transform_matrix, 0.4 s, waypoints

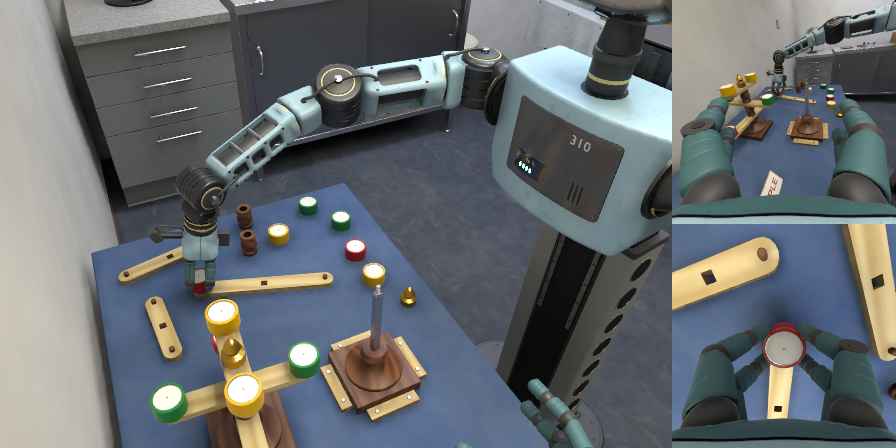R 655 -336 41, 17 -7 -98, -34 -94 1, 24, tips 19 -20 129, 19 20 130, -19 20 130, -19 -20 130. L 498 278 259, 16 -99 -7, -98 -15 -13, 112, tips 19 66 131, 19 -66 131, -19 -66 131, -19 66 131. Base. Camera 802 441 808, -39 -65 -65, -85 52 -1
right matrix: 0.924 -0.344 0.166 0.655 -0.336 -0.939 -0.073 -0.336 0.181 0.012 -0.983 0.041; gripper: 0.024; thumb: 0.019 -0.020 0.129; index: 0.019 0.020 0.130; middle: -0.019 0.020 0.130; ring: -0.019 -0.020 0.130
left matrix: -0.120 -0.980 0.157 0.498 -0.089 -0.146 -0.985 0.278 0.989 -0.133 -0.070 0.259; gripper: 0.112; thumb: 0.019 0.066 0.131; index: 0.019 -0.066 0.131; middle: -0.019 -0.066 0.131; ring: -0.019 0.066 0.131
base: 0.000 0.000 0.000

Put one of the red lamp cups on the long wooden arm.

right matrix: 0.924 -0.343 0.168 0.654 -0.336 -0.939 -0.073 -0.336 0.182 0.011 -0.983 0.030; gripper: 0.009; thumb: 0.018 0.004 0.118; index: 0.021 -0.021 0.104; middle: -0.017 -0.020 0.104; ring: -0.017 0.020 0.105
left matrix: -0.121 -0.980 0.156 0.497 -0.089 -0.146 -0.985 0.278 0.989 -0.133 -0.070 0.259
